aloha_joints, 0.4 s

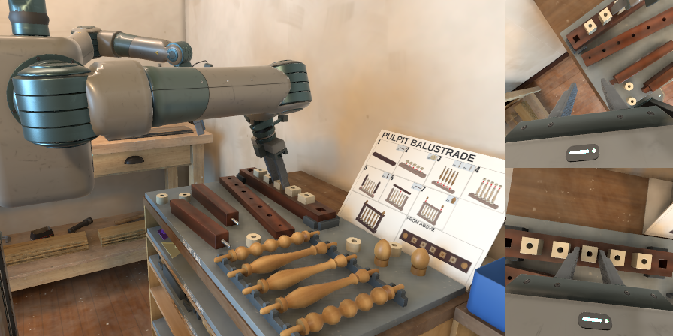R joints 93 -2 -110 74 -105 68 83, 713 112 74, 37 0 -93, 0 -100 0, 47. L joints 123 68 -120 123 -87 71 27, 539 359 218, 24 -11 -96, -42 -91 0, 60. Torso joints 752. Base. Camera 33 -869 497, 48 82 -30, 87 -50 3
[2.146, 1.185, -2.092, 2.138, -1.511, 1.239, 0.478, 0.47, 1.619, -0.042, -1.913, 1.294, -1.829, 1.180, 1.445, 0.37, 0.752, 0.000, 0.000, 0.000]

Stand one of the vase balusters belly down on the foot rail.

[2.148, 1.185, -2.091, 2.141, -1.512, 1.240, 0.480, 0.47, 1.670, 0.001, -1.877, 1.349, -1.777, 1.220, 1.426, 0.37, 0.752, 0.000, 0.000, 0.000]
